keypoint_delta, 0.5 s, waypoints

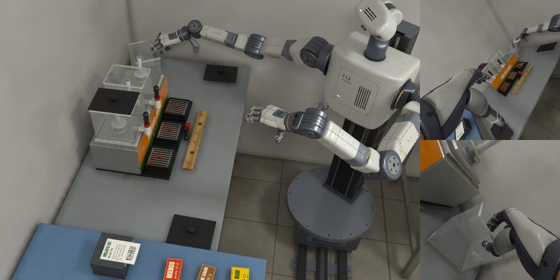R -249 1369 1881, -60 78 18, -74 -46 -49, 30, tips 15 24 124, 23 69 125, 7 70 126, -10 40 66, -22 39 59. L 186 1069 1059, -26 93 24, 69 36 -63, 96, tips 15 12 123, 21 -106 124, 4 -106 125, -13 -107 122, -28 -104 102. Base. Camera 1527, 0 73 68, 100 -1 0

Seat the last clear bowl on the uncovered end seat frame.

R500508500496498498503502502t500500500i500500500m500500500r500500500l500500500 L500500500500500500500500500 B501500500
